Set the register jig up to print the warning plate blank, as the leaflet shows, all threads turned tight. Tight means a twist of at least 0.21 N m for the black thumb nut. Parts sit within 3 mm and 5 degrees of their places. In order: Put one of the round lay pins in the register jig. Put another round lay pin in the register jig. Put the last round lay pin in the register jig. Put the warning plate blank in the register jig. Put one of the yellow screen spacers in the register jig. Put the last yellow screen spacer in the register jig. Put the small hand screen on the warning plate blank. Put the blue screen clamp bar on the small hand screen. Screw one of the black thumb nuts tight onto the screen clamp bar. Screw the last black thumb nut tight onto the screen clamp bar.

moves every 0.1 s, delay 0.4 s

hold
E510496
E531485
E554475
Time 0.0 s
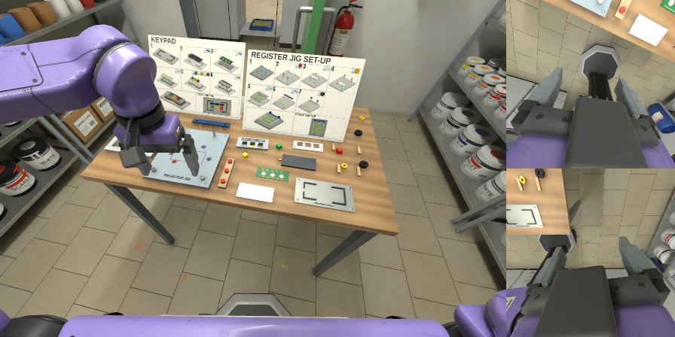C552 R639567325500600501600500497094e572511274 L456585318500600500600500498094e387529269 E501552

E564470
E551476
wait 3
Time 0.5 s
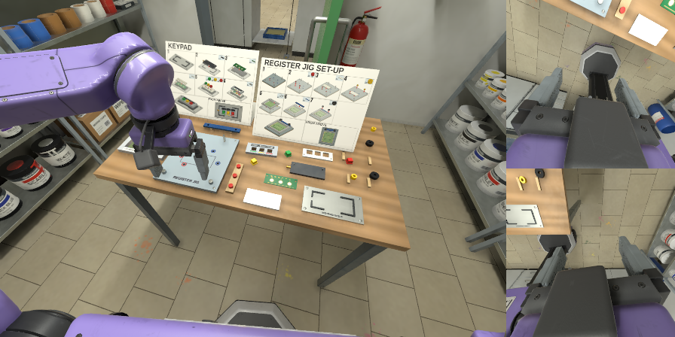C549 R646568312500600501599500488094e575512267 L463586321500600500599500489094e391529278 E506550

hold
hold
hold
L507509509500495500460
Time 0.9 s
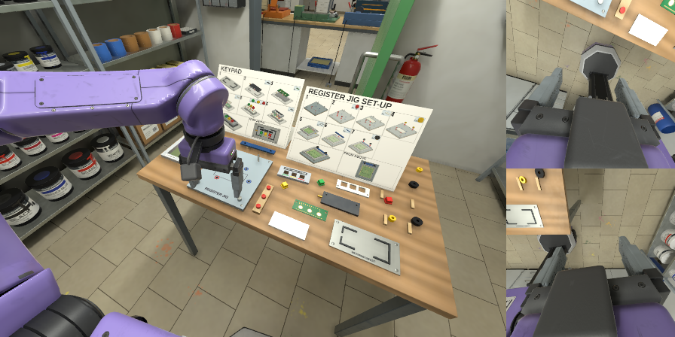C544 R658570284500600501596500471094e580513252 L479588324500600500596500472094e400531295 E516545

L516518519500490500460
L526530532500484500460
L533537540500480500478
L536542545500477500500
L537544546501476500500
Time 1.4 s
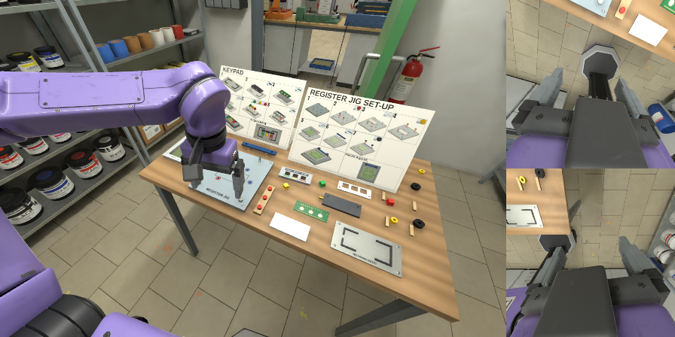C544 R658570283500600501596500471094e580513252 L480588325500600500596500472080e401531296 E516545

L537545547501476499500
L538545547501476499500
L538545547501476499500
L538544547501476499500
